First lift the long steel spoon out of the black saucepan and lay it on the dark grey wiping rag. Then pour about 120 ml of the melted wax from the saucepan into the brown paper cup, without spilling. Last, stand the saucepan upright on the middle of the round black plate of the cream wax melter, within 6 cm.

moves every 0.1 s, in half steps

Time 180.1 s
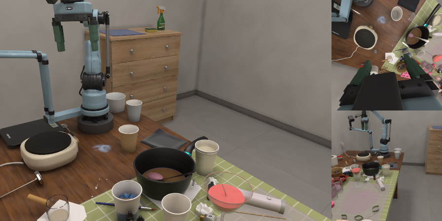C524 R437545459507599490599491487094

R500500500500500500460
R502502499500502500460
R506506498499504498460
R520518491498516494500
R539534483498528489500
R561552472493544483460
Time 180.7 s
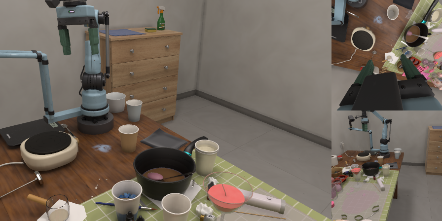C524 R441549457510599488597488478072

R578566465490558475462
R589576460488566469500
R593580458491568465500
R594582457498568462500
R594582457505568462500
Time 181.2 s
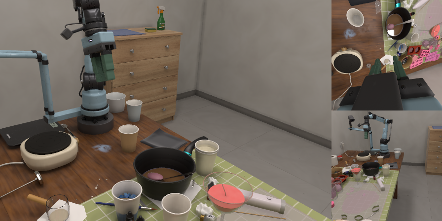C524 R461566448523594473568465436034

R595582459514566464500
R595582461521566466500
R593582462524566469500
R593582462528566471500
R593584462528566471500
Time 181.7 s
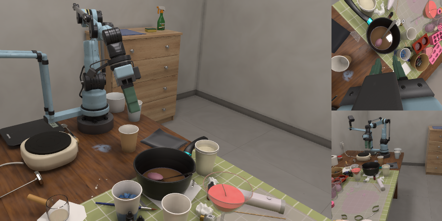C524 R483586439533590473514467407034

R592584461527566469500
R590582462524566469500
R590580462522564468500
R584572464520556469500
R570560468516546474500
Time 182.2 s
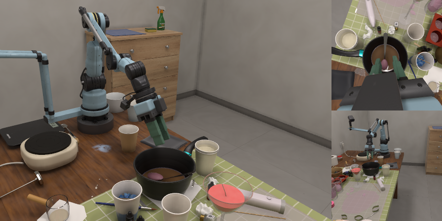C524 R505606430541587472459490409034

R550542478512534479500
R530526487506522488500
R511512495503510493500
R503504498
hold
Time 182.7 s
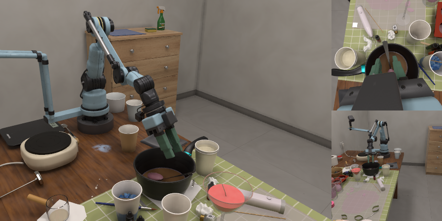C524 R512612427545584469443500418034

hold
R502502499
R503508498
R508524494
R513538491
R518550488
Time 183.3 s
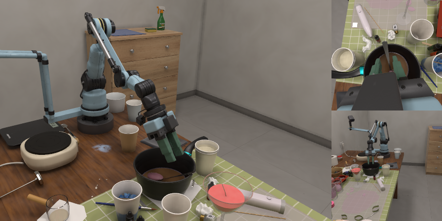C524 R514616426545584469443500418034

R521554485
R520552486
R518546488
R512532492
R507520495
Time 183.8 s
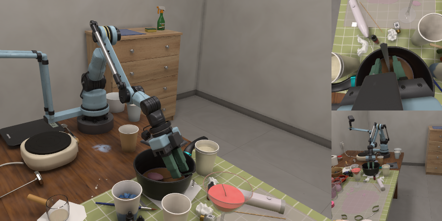C524 R518627423545584469443500418034

R503508498
hold
hold
R501500502500500500466
hold
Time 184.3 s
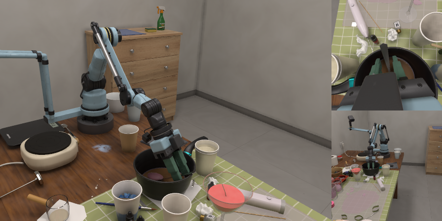C524 R519628423545584469443500418034

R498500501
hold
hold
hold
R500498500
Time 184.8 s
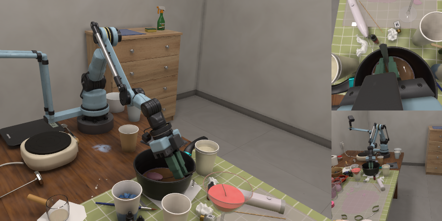C524 R518628423545584469443500418014

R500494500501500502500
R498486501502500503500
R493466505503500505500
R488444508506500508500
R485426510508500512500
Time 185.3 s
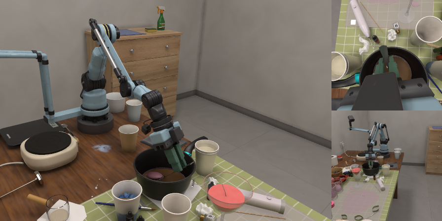C524 R517621424541587472443500418016

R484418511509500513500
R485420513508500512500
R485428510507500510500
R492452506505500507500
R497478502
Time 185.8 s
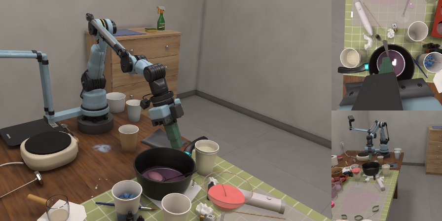C524 R514605426534591477443500418000

hold
hold
R500504500499500498534
R500512500498500497500
R500530500493500490500
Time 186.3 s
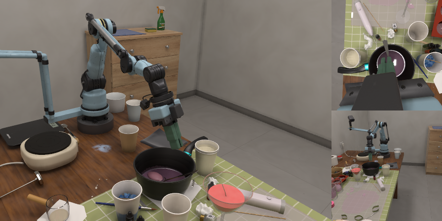C524 R514606426535591476443500418012

R502546499490500485500
R503554501488502482500
R503554501489502484500
R504544499492500488500
R508536494495500493500
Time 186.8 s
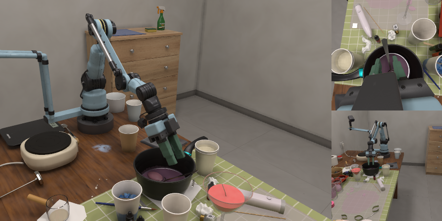C524 R515618426545583468443500418034

R515536490
R521540485
R523540484
R521536485
R513526491
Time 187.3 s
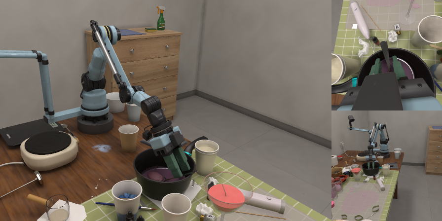C524 R519627423546583468443500418034

R508514494
hold
hold
hold
R499500498500500500466
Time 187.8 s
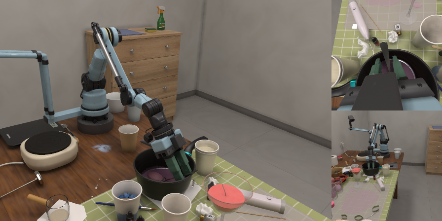C524 R520628423546583468443500418034

hold
hold
hold
hold
hold
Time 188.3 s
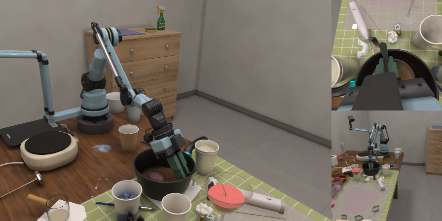C524 R520628422546583468443500418014

R498498501
R499492503501500502500
R495476503502500503500
R492456506506500508500
R487436509508500512500
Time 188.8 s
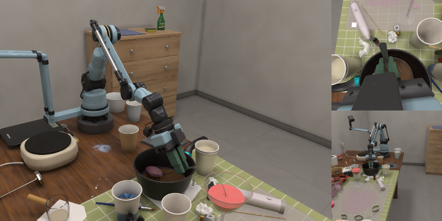C524 R519622423543585470443500418014

R484422511509500513500
R483418514509500513500
R484422511509500513500
R487438509507500510500
R492460506505500507500
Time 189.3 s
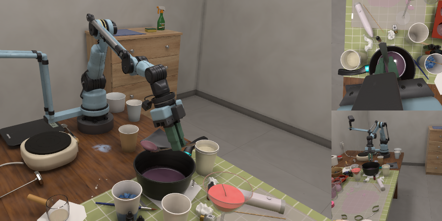C524 R515605426534591476443500418014

R497482502502500503500
hold
hold
hold
hold
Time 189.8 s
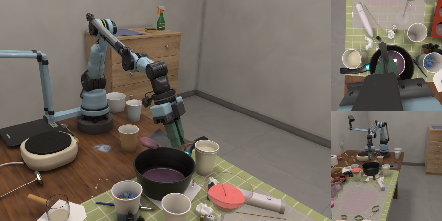C524 R515603426533591477443500418014

R500500507500498500500
R502502520500496500500
R505508553501488502500
R507512585501480502500
R511516614501474502500
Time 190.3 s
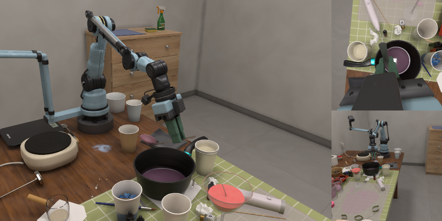C524 R516605437535591480451500413014

R512518630501470502500
R513518639502468503500
R513518642502468503500
R513518642504468502500
R512520640503468501500
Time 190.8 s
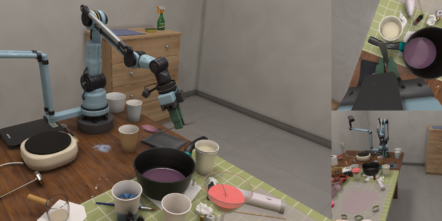C524 R518609467537592488472499404014

R511524639502468503500
R510532634503468508500
R507548616503472515500
R503564593504478524500
R498576557504486531500
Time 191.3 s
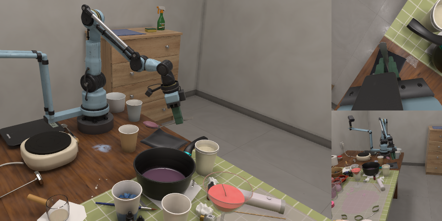C524 R520621498528596499496500400014

R493582529503494537500
R491582508503498537500
R492578503501500533500
R493568500501500526500
R496554501500500517500
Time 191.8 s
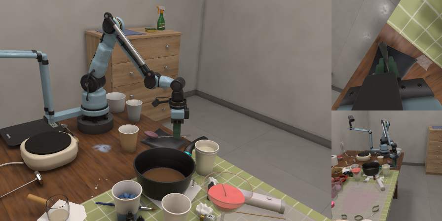C524 R518639500503600500498501400014

R497536499
R500522500499500503520
hold
hold
hold
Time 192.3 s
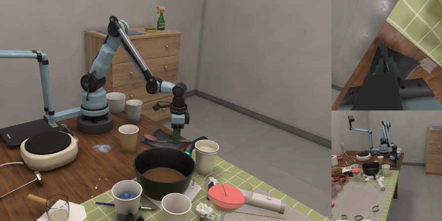C524 R518643500500600500498500400022

hold
hold
hold
hold
R500492500
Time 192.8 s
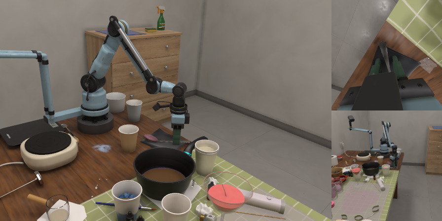C524 R518643500500600500498500400034

R500478500
R500452500
R499426496
R497408485499500498500
R494406470494502495500
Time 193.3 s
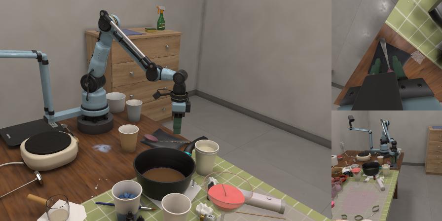C524 R518630499500600500498500400034

R492420440482502478500
R489440410471504464500
R483464383463504465500
R476482373467506477500
R467494372482506505500
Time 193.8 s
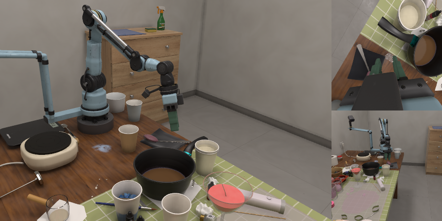C524 R514617475521595478492479403034

R461498381502506530500
R466500397510504539500
R470500418510504529500
R482500446504502517500
R490500471
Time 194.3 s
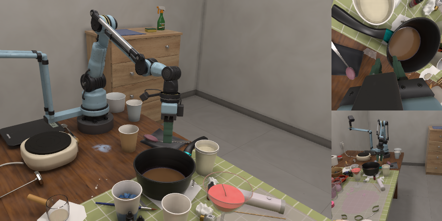C524 R507617455499598483494483402034

R496500488
hold
hold
hold
R500504500
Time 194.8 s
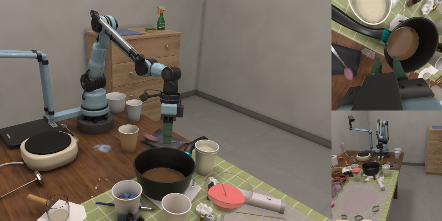C524 R507617454499598482494482402034

R502512499
R501528497
R500542493
R500554490
R499560488
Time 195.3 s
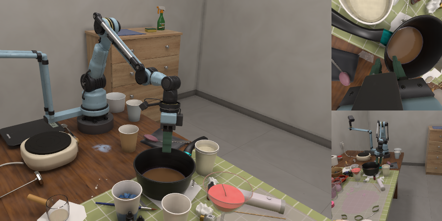C524 R507625453499598482494482402034

R500560490
R499552491
R500536493
R499522496
hold
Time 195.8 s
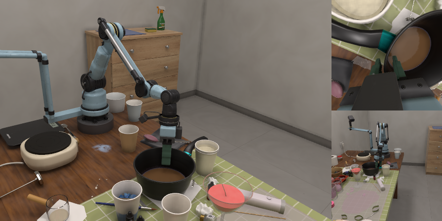C524 R507635451499598482494482402034

hold
hold
R500500500500500500466
hold
hold
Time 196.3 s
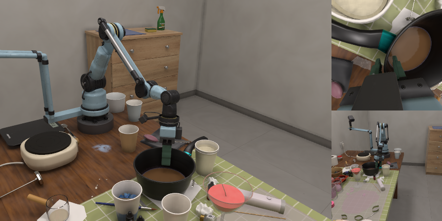C524 R507635451499598482494482402032

hold
hold
hold
hold
hold
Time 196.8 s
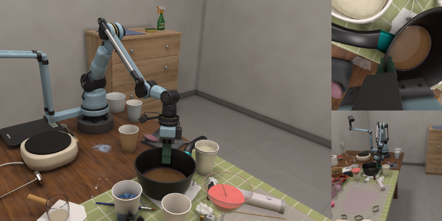C524 R507635451499598482493482402008

R501498502
R501496502
R500486500
R500472500
R499456498
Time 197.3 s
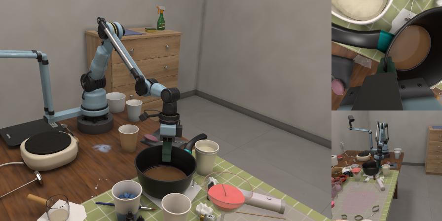C524 R507632451499599484494483402008

R500446500
R500440500
R500444500
R500458500
R502474499
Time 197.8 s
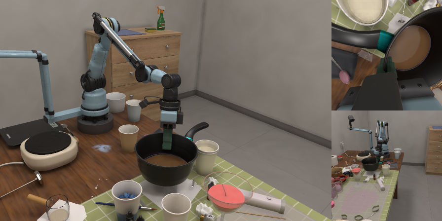C524 R507621451499599483494483402008

R502486499
hold
R499496498496500501500
hold
hold
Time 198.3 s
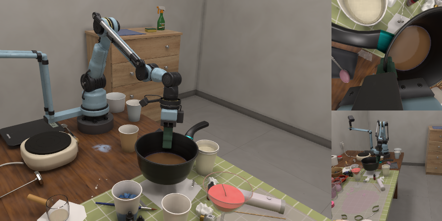C524 R507620451498598483494483402008

R499496503496502498500
R500492507495502496500
R500484522495506496500
R501476536496512498500
R499470559497518499500
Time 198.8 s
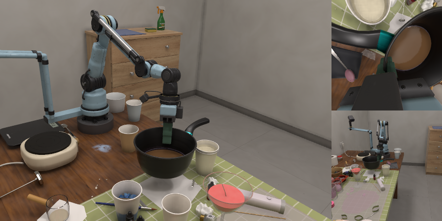C524 R507617456499598481488481403008

R499468576497524499500
R499468590499528498500
R498466599499532498500
R498464603502534496500
R499462605505534494500
